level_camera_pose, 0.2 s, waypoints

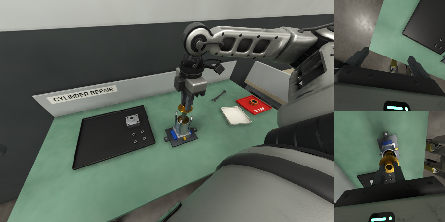R 70 275 310, 0 100 0, 35 0 -94, 23. L -409 224 77, 0 100 0, 84 0 54, 110. Base. Head -33 45. Camera 477, 0 71 71, 100 0 0
R518569328500600500535500406023 L398556269500600500584500554110 B500500500 E500500

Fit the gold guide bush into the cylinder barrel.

R518570328500600499535500406000 E501500
